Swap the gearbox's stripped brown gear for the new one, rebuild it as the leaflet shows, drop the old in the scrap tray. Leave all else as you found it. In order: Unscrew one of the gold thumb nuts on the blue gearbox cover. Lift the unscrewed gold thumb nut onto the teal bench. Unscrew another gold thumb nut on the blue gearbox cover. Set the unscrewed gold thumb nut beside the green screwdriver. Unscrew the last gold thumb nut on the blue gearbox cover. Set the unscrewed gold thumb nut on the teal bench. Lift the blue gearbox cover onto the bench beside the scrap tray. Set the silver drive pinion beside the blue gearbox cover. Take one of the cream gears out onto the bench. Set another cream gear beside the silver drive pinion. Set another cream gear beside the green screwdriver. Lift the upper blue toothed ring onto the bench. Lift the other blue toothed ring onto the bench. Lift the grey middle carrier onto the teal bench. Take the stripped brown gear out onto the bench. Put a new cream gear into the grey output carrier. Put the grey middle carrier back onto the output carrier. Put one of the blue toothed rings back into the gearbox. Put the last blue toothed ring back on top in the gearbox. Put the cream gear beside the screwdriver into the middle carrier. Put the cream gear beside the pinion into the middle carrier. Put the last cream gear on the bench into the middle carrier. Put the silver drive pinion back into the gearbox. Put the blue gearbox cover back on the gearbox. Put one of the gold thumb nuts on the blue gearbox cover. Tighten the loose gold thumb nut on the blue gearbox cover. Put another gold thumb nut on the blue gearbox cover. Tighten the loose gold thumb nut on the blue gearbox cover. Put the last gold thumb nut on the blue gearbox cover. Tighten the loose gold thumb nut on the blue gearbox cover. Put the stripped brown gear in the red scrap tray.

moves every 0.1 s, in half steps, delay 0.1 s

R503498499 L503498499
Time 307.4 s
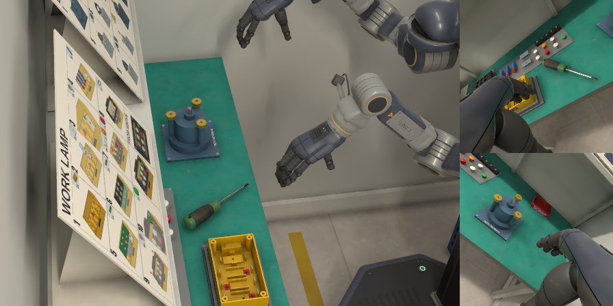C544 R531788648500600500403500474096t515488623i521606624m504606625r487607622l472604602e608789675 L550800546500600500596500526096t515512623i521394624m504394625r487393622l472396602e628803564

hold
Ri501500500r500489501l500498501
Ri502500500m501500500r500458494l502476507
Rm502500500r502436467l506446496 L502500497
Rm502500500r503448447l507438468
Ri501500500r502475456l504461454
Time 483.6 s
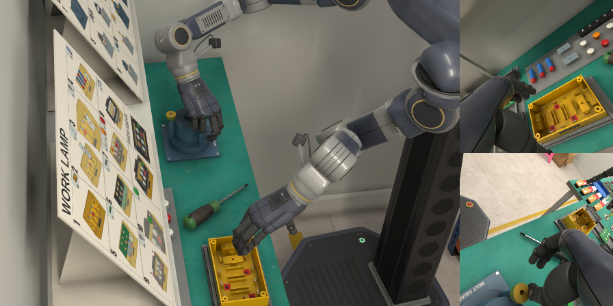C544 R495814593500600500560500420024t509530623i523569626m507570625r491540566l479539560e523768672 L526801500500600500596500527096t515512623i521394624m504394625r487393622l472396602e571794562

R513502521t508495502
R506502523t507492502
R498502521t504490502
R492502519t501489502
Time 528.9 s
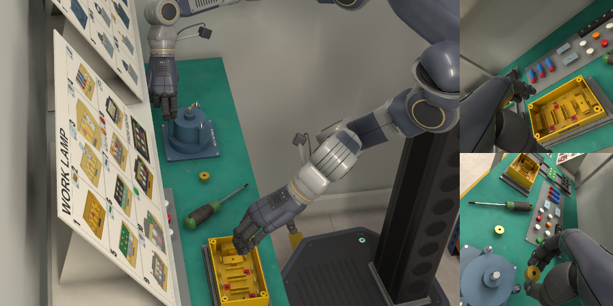C544 R472809602500600500500500400018t515530624i523563625m506563625r490543556l478542551e526764678 L526801501500600500596500527096t515512623i521394624m504394625r487393622l472396602e571795562

R502532465500536500500t501509498
R500534464499534502500t500510497i499496499m500495498
R500534464499534502500t501511497m500494498
R501534462500536500500
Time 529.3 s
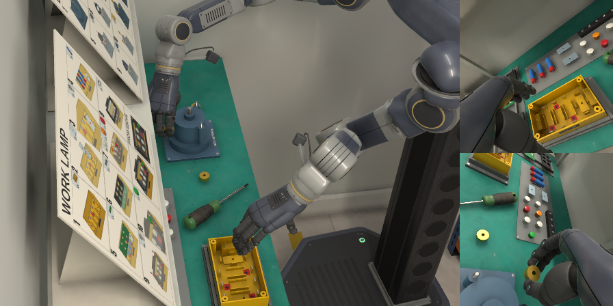C544 R472817594500600500473500404017t515531624i523563625m506563625r490543556l478542551e527767678 L526801501500600500596500527096t515512623i521394624m504394625r487393622l472396602e571795562

R503536463500536500500i499495499
R503538463502536501500t500510497m500494497e493512481
R500540467501534503500e493514478
R501540469499532502500
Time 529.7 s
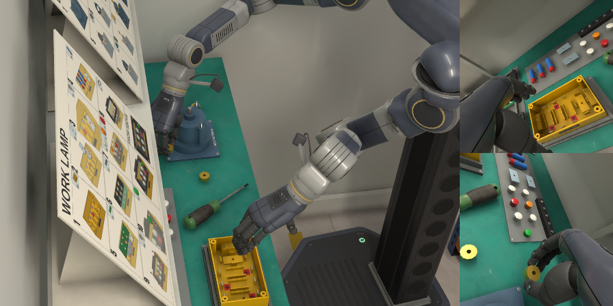C544 R472825586500600501449501414017t516531624i523563625m506562625r490543556l478542551e527770675 L526801501500600500596500527096t515512623i521394624m504394625r487393622l472396602e571795562

R501534477500526500500
R503528485500518500500
R502516494t500507498i500497499m500496499r500501500
Rt500506498
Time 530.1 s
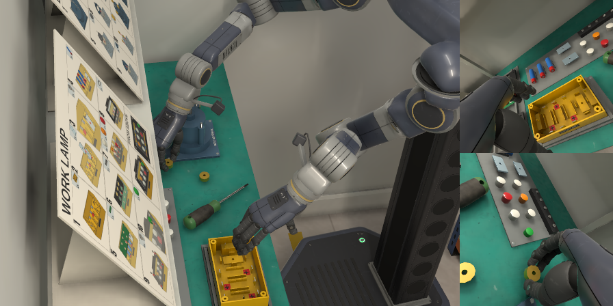C544 R472833582501600500435500424017t515531624i523563625m506562625r490543556l478542551e527775670 L526801500500600500596500527096t515512623i521394624m504394625r487393622l472396602e571795562

R503498499
hold
hold
R502506501
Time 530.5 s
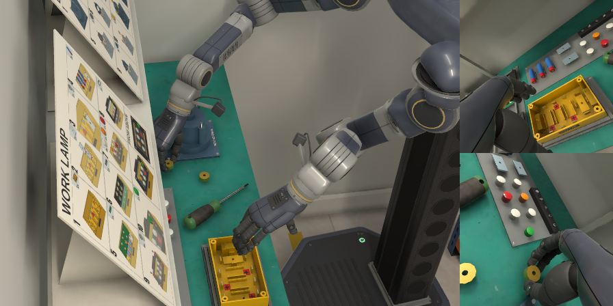C544 R472833582500600500435500424018t515530624i524563625m506563625r490543556l478542551e527776670 L526801501500600500596500527096t515512623i521394624m504394625r487393622l472396602e571795562

R501514503
R501516503500502500500
R502514501
R503508499
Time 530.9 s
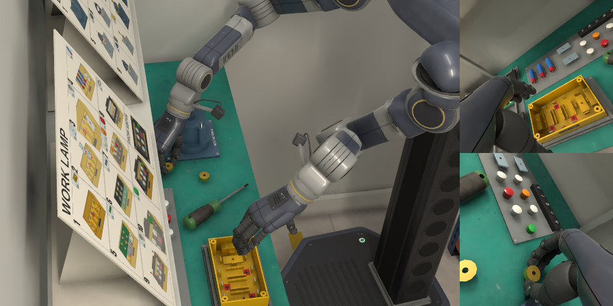C544 R471836582500600500434500425018t515530624i524563625m506562625r490543556l478542551e528777669 L526801501500600500596500527096t515512623i521394624m504394625r487393622l472396602e571795562

R503502499
hold
hold
hold
Re514524490
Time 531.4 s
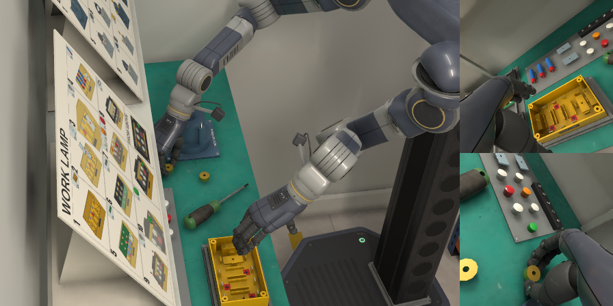C544 R471837582500600500434500425018t515530624i524563625m506562625r490543556l478542551e528777669 L526801501500600500596500527096t515512623i521394624m504394625r487393622l472396602e571795562

Re530548479
Re534554474
Re532548471
Re531544468
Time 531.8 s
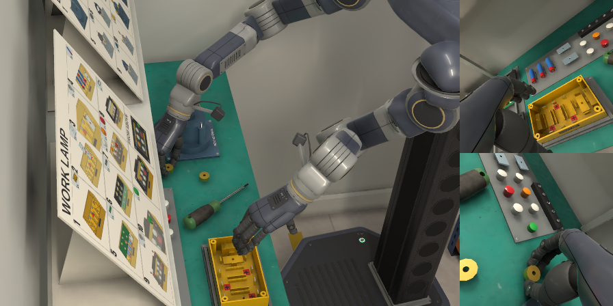C544 R471837583500600500434500425018t515530624i524563625m506562625r490543556l478542551e533785666 L526801501500600500596500527096t515512623i521394624m504394625r487393622l472396602e571795562

Re523534472
hold
hold
hold
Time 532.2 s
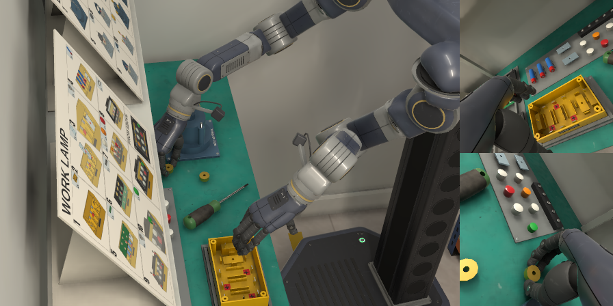C544 R472837582500600500434500425018t515530624i524563625m506562625r490543556l478542551e538793661 L526801500500600500596500527096t515512623i521394624m504394625r487393622l472396602e571795562

Rt501503499i499499499m500498499
R503498499500502500500t500501500i500500501m500499500
Rt500499500i500502500m500502500
R501494498500498500500t500497500i500503500m500503500
